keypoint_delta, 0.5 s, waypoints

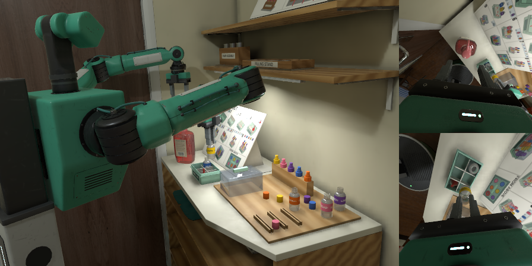R 23 378 1318, 0 100 -1, 58 1 81, 18. L -108 219 1559, 1 100 0, 90 -1 -44, 64. Base. Camera 1347, -2 25 97, 100 6 0

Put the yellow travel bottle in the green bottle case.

R492506519505501507498501497 L500500500500500499500500499 B500500500
